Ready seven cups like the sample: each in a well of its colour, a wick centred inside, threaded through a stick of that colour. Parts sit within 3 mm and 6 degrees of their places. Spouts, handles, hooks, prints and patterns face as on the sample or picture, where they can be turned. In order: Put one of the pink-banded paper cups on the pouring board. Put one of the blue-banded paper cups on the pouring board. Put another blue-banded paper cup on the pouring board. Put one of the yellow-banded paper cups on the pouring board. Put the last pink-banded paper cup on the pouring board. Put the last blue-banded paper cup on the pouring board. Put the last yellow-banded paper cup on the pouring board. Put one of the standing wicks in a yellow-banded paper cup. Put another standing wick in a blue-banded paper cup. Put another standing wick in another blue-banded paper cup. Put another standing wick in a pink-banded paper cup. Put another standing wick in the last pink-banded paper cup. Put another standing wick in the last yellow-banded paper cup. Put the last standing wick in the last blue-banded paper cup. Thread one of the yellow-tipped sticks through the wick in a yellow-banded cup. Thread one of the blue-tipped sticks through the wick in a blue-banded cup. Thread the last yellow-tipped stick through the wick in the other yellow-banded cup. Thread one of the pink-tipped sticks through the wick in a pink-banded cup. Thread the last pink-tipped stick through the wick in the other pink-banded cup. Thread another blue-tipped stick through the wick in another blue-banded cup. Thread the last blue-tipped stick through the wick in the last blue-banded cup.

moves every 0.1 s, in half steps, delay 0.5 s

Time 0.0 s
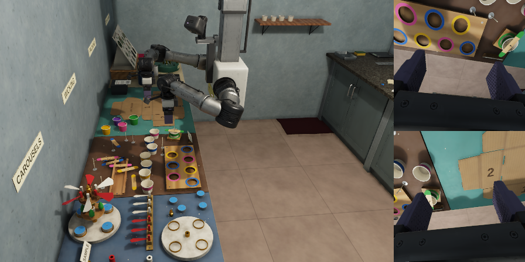C531 R433694672500600500488500599094e440658752 L469686588500600500488500599094e538656548

hold
R500498500 L500498500
R500494500e500492500 L500492500e500492500
R500486500e500486500 L500484500e500484500
R500478500e500478500 L500478500e500478500
R500472500e500472500 L500472500e500472500
R500464500e500464500 L500466500e500464500
R500458500e500458500 L500458500e500458500
R500452500e500454500 L499452498e500456500
R500446500e502450499 L500446500e498452501
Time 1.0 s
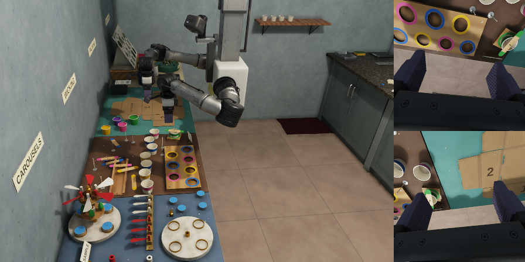C531 R433692672500600500488500599094e440655752 L469683589500600500488500599094e538654548

R500448500e502454499 L500450500e498454501
R500458500e500460500 L500458500e500458500
R500460500e500460500 L500460500e500460500
R500462500e500460500 L500460500e500460500
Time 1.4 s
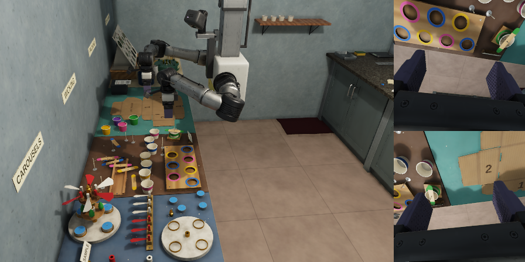C531 R433684672500600500488500599094e441647752 L470676589500600500488500599094e538645548

R500460500e500460500 L500460500e500460500
R500462500e500460500 L500462500e500460500
R500460500e500460500 L500462500e500460500
R500462500e500462500 L500462500e500462500
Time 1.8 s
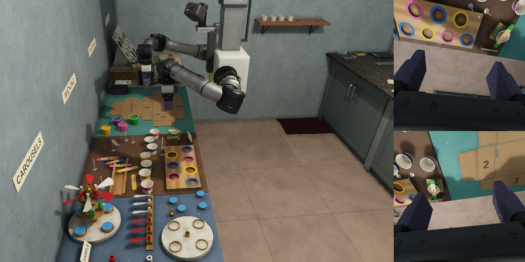C531 R433674672500600500488500599094e441638752 L469666588500600500488500599094e538636548

R500462500e500462500 L500462500e500462500
R500462500e500462500 L500460500e500462500
R500460500e500460500 L500460500e500460500
R500460500e500460500 L500460500e500460500
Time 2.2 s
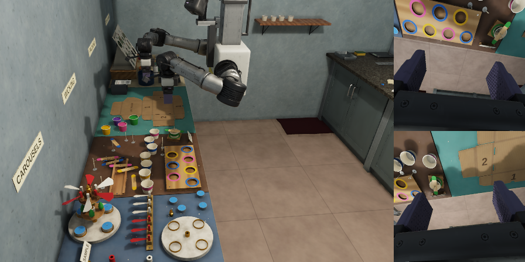C531 R433664672500600500488500599094e441629752 L469656588500600500488500599094e538628548

R500458500e500460500 L500460500e500460500
R500462500e500462500 L500462500e500462500
R500462500e500462500 L500462500e500462500
R500462500e500462500 L500462500e500462500
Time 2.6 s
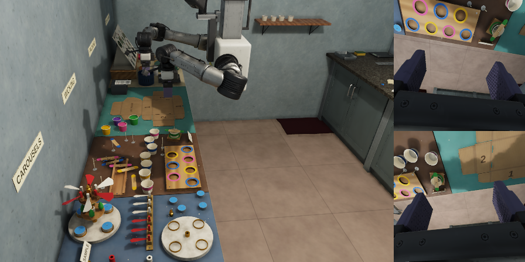C531 R433657672500600500488500599094e441621752 L469649588500600500488500599094e538620548

R500464500e500462500 L500464500e500462500
R500464500e500462500 L500462500e500462500
R500462500e500462500 L500460500e500462500
R500462500e500462500 L500464500e500462500
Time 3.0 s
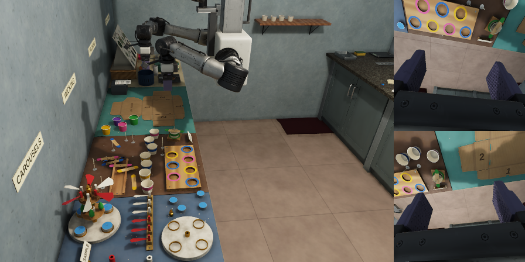C531 R433649672500600500488500599094e441613752 L469641588500600500488500599094e538612548

R500462500e500462500 L500464500e500462500
R500462500e500462500 L501462502e500462500
R500462500e500462500 L500460500e500462500
R500462500e500462500 L500462500e500462500
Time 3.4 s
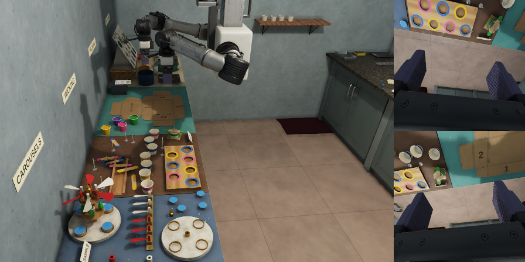C531 R434641672500600500488500599094e441605752 L469633588500600500488500599094e538604548

R500462500e500462500 L500462500e500462500
R500462500e500462500 L500464500e500462500
R500462500e500462500 L500462500e500462500
R500464500e500462500 L500462500e500462500
